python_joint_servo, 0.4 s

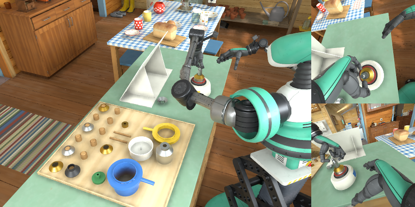R joints 67 37 -39 84 -84 63 -161, 612 -72 139, -28 71 -65, 92 39 4, 96, tips 15 -12 123, 21 106 124, 4 106 125, -13 107 122, -28 104 102. L joints 88 27 -49 78 67 -102 35, 595 113 153, -41 -10 -90, -90 17 39, 22, tips 16 -21 106, 17 -72 108, 6 -44 74, -10 -40 66, -21 -39 60. Torso joints 166. Base. Camera -423 748 858, 73 -27 -63, -35 -94 0
right.servo_j([1.172, 0.654, -0.688, 1.466, -1.472, 1.100, -2.809])
right.gripper.move(0.096)
right.move_thumb(0.015, -0.012, 0.123)
right.move_index(0.021, 0.106, 0.124)
right.move_middle(0.004, 0.106, 0.125)
right.move_ring(-0.013, 0.107, 0.122)
right.move_little(-0.028, 0.104, 0.102)
left.servo_j([1.530, 0.471, -0.860, 1.361, 1.174, -1.780, 0.606])
left.gripper.move(0.022)
left.move_thumb(0.016, -0.021, 0.106)
left.move_index(0.017, -0.072, 0.108)
left.move_middle(0.006, -0.044, 0.074)
left.move_ring(-0.010, -0.040, 0.066)
left.move_little(-0.021, -0.039, 0.060)
torso.move(0.166)
base.move(0.000, 0.000, 0.000)

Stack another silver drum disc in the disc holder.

right.servo_j([1.171, 0.652, -0.689, 1.463, -1.472, 1.099, -2.811])
left.servo_j([1.495, 0.626, -0.843, 1.559, 1.134, -1.783, 0.775])
left.gripper.move(0.021)
left.move_thumb(0.017, -0.021, 0.107)
left.move_index(0.016, -0.072, 0.108)
